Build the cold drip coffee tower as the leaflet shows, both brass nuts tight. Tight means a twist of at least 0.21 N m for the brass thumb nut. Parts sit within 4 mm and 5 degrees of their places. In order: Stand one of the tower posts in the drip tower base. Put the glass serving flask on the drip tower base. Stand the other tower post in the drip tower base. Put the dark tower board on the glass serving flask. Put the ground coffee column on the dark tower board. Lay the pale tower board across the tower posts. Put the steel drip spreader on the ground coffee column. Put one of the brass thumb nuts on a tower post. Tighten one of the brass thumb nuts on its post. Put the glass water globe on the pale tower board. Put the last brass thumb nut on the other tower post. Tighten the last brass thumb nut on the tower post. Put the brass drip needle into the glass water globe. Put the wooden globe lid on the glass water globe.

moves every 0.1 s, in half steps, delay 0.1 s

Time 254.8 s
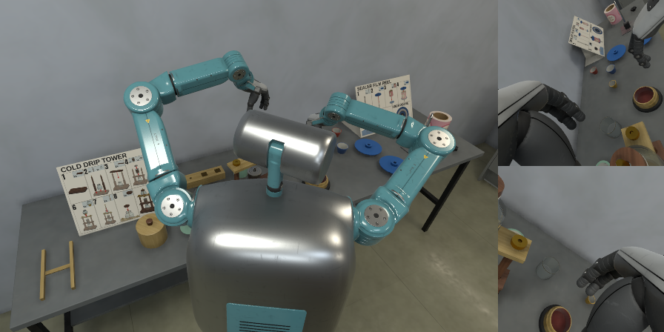C541 R563670482502600499483501599075t515502624i521591626m504591625e631632424 L511645490500600499443499418075t515498625i521409625m504409625e432610440

hold
hold
hold
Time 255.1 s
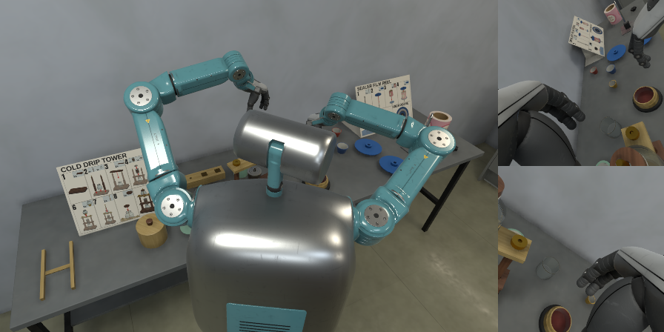C541 R563670482502600499483501599075t515502624i521591626m504591625e631632424 L511645490500600499443499418075t515498625i521409625m504409625e432610440

done
